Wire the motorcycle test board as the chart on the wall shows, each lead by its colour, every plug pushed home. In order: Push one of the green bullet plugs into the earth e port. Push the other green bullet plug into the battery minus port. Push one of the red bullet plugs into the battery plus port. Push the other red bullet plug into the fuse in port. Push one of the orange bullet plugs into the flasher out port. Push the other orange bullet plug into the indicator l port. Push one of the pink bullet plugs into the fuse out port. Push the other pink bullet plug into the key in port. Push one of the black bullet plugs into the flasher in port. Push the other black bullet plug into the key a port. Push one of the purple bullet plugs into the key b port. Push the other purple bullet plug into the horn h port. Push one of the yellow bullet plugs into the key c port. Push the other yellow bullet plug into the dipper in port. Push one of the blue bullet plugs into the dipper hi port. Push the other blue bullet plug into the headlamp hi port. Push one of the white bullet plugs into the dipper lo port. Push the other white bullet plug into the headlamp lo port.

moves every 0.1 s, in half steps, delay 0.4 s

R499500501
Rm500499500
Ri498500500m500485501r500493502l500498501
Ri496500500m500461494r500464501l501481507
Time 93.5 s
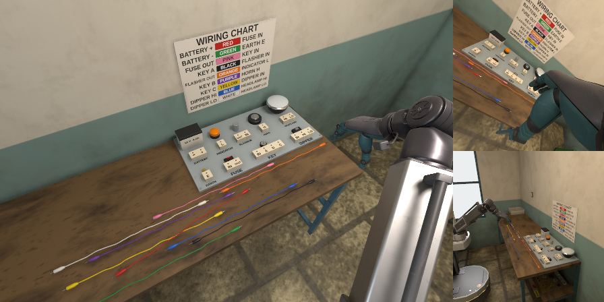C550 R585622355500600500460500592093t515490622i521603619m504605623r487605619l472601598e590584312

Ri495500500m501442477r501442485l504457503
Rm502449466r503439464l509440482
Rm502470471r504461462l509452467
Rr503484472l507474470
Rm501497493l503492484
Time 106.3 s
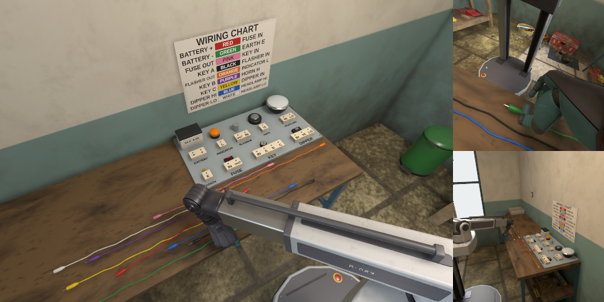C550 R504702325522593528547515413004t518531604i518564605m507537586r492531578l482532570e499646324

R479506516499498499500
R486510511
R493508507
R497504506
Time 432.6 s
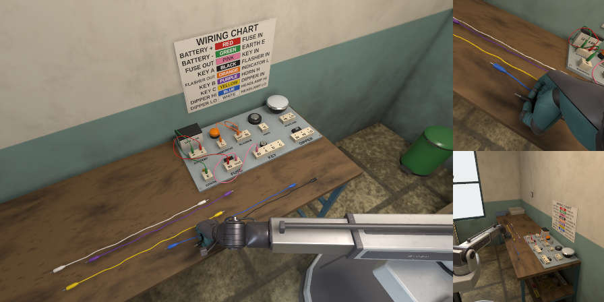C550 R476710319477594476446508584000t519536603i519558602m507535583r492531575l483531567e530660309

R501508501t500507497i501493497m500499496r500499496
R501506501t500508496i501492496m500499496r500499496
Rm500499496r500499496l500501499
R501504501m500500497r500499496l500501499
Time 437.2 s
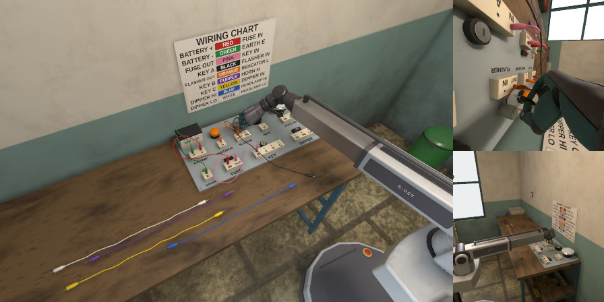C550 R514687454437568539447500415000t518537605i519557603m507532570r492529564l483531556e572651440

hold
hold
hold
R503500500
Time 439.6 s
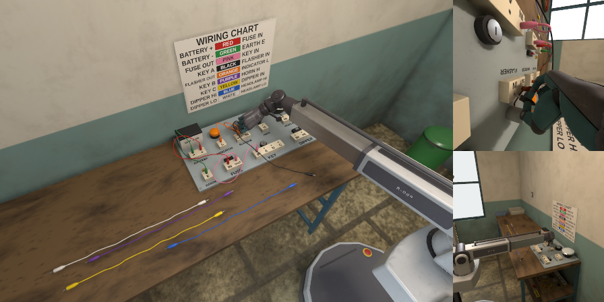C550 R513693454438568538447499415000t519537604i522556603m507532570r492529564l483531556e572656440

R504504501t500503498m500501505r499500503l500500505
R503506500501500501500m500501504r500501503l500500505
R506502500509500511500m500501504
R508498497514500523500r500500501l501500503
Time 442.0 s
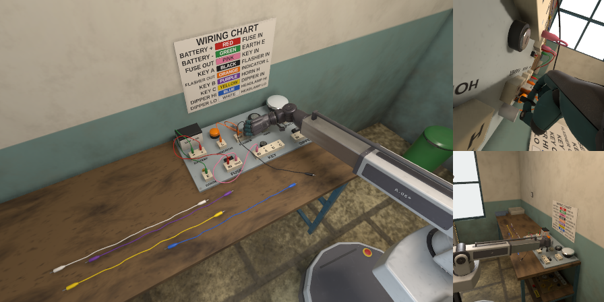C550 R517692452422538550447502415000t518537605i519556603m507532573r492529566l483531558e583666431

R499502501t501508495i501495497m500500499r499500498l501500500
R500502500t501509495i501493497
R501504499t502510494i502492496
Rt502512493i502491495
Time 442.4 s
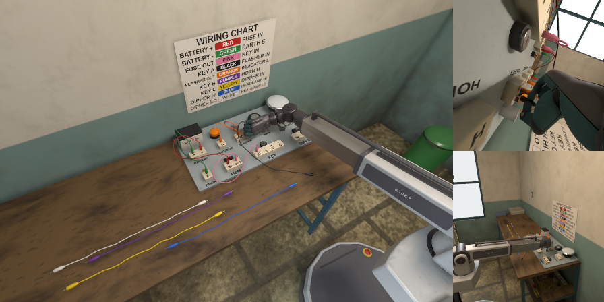C550 R517692452422538550447502415000t518537604i519556603m507532571r493529564l483531557e584667431

R501504501t502513492i502490494
Ri500489492
Rt503513491
R500502503i502490493
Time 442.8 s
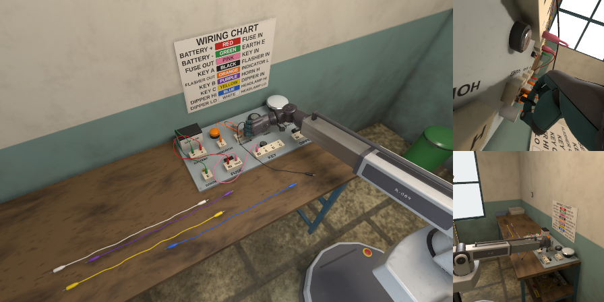C550 R517692452422538550447502415000t518537605i521556603m507532570r492529564l483530557e583667431

R499504501
hold
R501504501
hold
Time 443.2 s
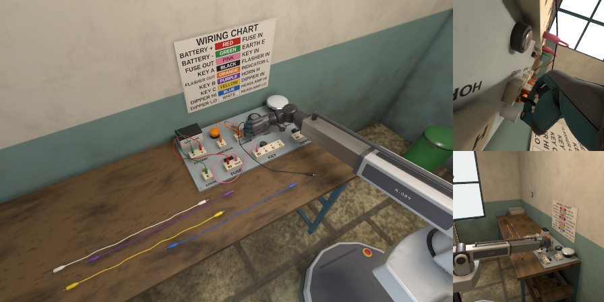C550 R517692452422538550447502415000t518537605i520556603m507532570r492529564l483530557e584667431

hold
Rt502512493i501492495
Rt502508495i501495497l501501500
R500500500i501496498
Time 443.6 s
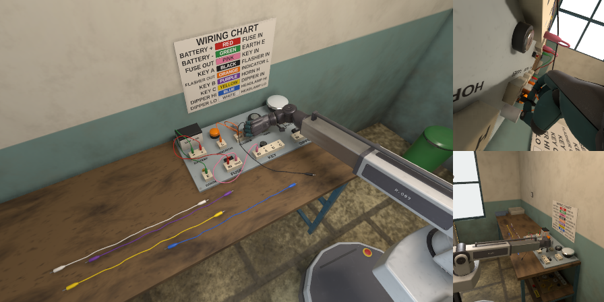C550 R517693452422538550447502415000t518537605i520556603m507532570r492529564l483530557e583667431

Rt502509494i501495497
Rt502508495
Rt502510494i501493496l501500501
Rt503517489i503488492m500500502r500501500l501500502
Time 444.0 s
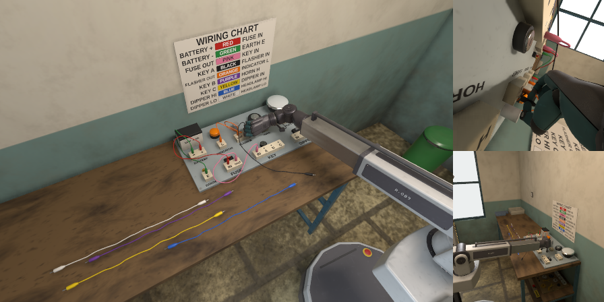C550 R517693452422538550447502415000t518537605i520556603m507532570r492529564l483531557e584668431

Rt504523482i505482486
Rt504526479i505480483m500500501
Rt505527477i506479481m500500499l501500500
R500504500r499500498
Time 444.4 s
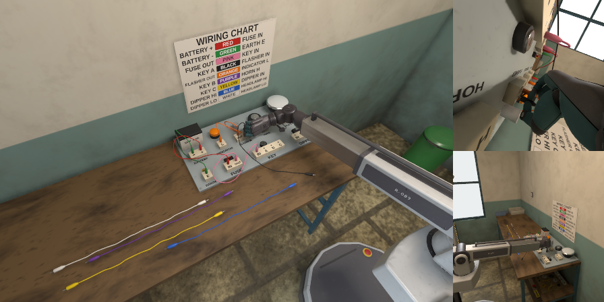C550 R517693452422538550447502415000t518537605i519556603m507532570r492529563l483531557e583668431

R500508500
R499512501m500500499
R497514500
R497516500
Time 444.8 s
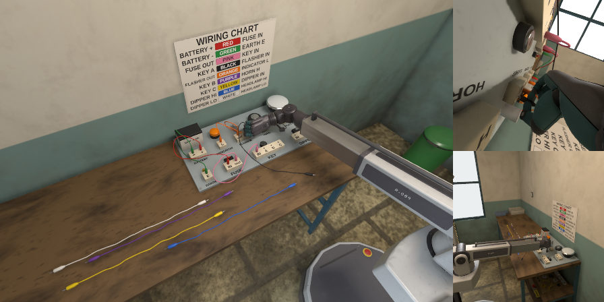C550 R517693452422538550447502415000t518537605i519556603m507532571r492529564l483531557e584667431

R499516501
R497516503
R497516503
R496518501t504526478r500500499
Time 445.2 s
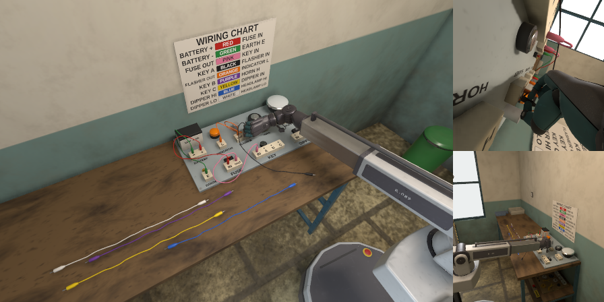C550 R517694452422537550447502415000t518538605i519556603m507532570r492529564l483531557e583669431

hold
R494516503
hold
hold
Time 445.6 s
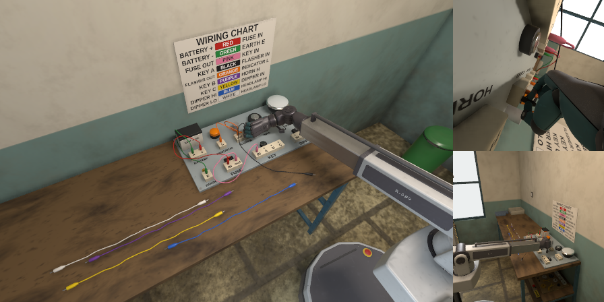C550 R517695452422537550447502415000t517538604i519556603m507532570r492529564l483531557e583670431

R497508503t506522483i505481484l501500500
R500502500499500499500t505518487i504484488m500500499r500499498l500500499
R500498500494500492500t504514490i503488491
R499496501490500484500t503509494i502492495
R499494501487500479500t503507495i502494496l501500500
R499492501486500477500t502506496i501495497l501500501
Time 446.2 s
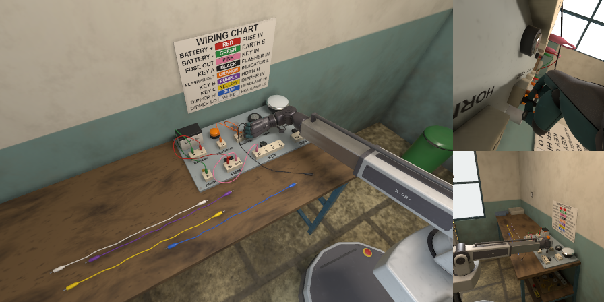C550 R517696452422538550447502415000t515538604i519556603m507532570r492529564l483531557e583670431

R499494501490500484500t501505496i499495497r499501500
Rt500505497i499496498m500500501
R501496501t500504497i500497498m500500502r499501501l501500502
Rm500500503l501500503
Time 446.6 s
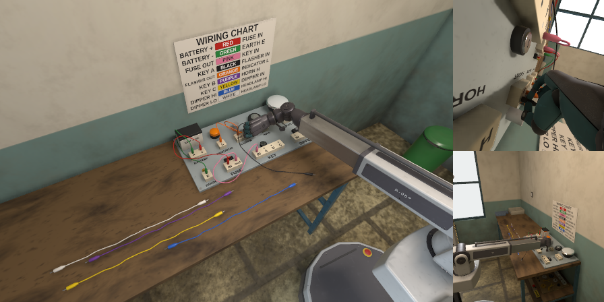C550 R517695452425546547447502415000t516538605i520556604m507532569r492528562l482531556e581665433

Rt500503498i500498499r500500501l501500502
Rt500501500i500499500m500500499r500500499l501500500
Rt500499500i499500500m500500498l500500498
Ri500501500
Rt500499499l500500499
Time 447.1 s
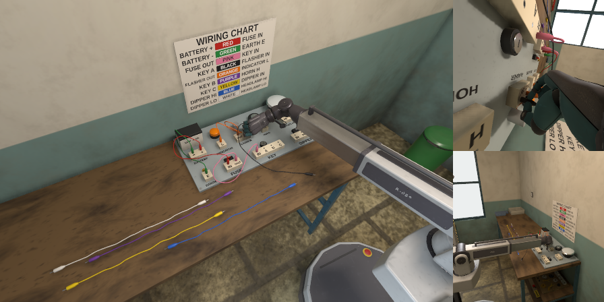C550 R517695452430556544448502415000t517537605i520556603m507532571r492529564l483531557e579662434

Ri500501500
Rt499497500i499503501
Rt499493501i499508501m500500503r500500503l500500502
Rt500495501i499508502m499501507r500500507l500500508
Rt500498500i499504501r500500505l501500509
R503498500m499503512r499502510l500501507
R511492494499500499500t500501499m500502509
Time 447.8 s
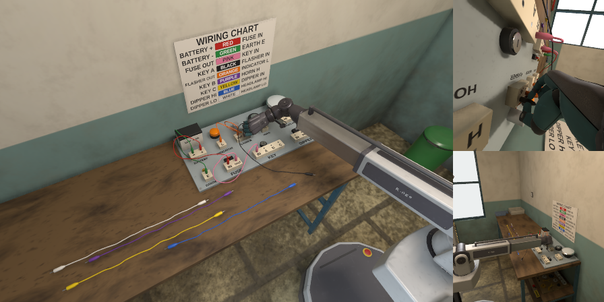C550 R517695452430556545447502415000t518535604i519558604m507532570r492529563l482531556e579662434

R524482487497500497500m500502507r499502506l500501502
R532460482496500493500r500501503l500501506
R534436480494500492500m500501503
R527426484493500490500m500501502
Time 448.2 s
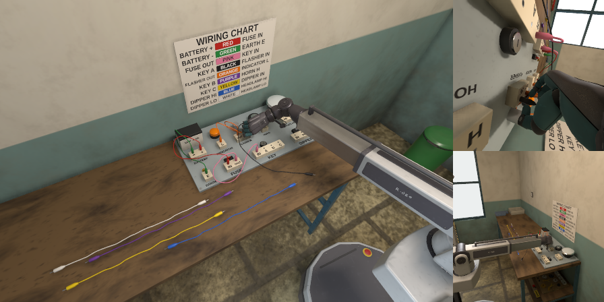C550 R517695452430556545447502415004t517530605i518565605m506533578r492529571l482531564e579662434

R516432493494500492500
R507458499497500494500
hold
hold
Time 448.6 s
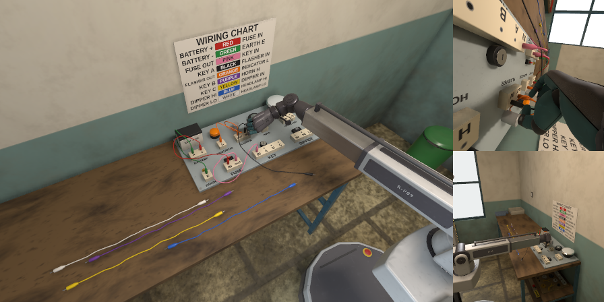C550 R523687448432560543447502415004t517531604i518565605m506535585r491531578l482532569e584653431

hold
hold
hold
R501496501e499496499
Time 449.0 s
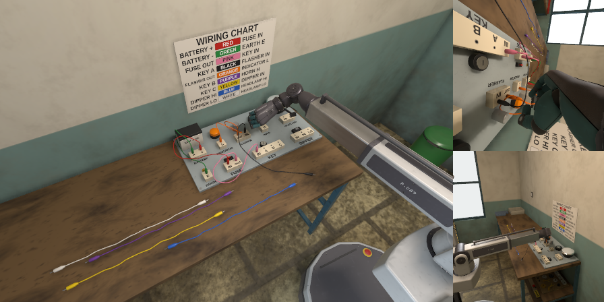C550 R525678447435564542447502415004t517531604i518565605m507536586r491531578l482532570e584643430

R501484501e499484499
R501470501e499470499
R501458501e500458500
R501448501e500448500
R501440501e500442500
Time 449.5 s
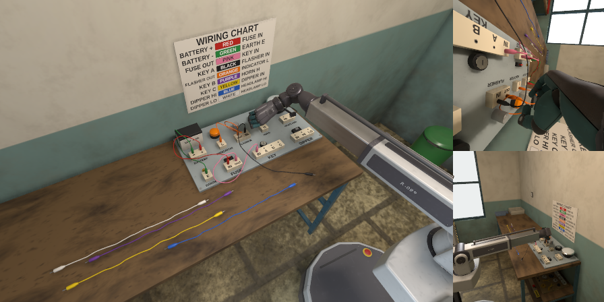C550 R525677447435564541447502415004t517531604i518565605m507536586r491531578l482532570e584643430

R501444501e500446500
R501452501e500454500
R501462501e500462500
R501462501e500462500
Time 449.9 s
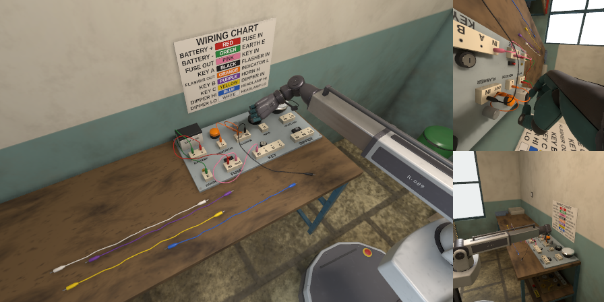C550 R525667447435564541447502415004t517531604i518565605m507536586r491531578l482532570e584634430

R501456501e500456500
R501458501e500458500
R501470501e500468500
R501486501
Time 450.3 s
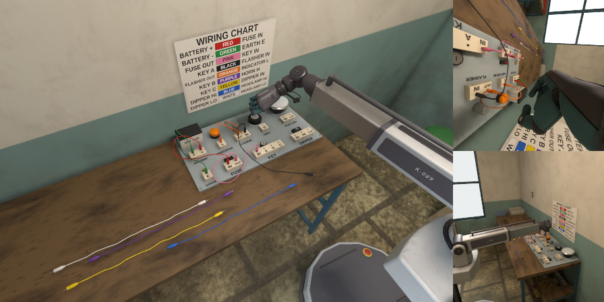C550 R525657447435564541447502415004t517531604i518565605m507536586r491531578l482532570e584624430

hold
hold
hold
hold
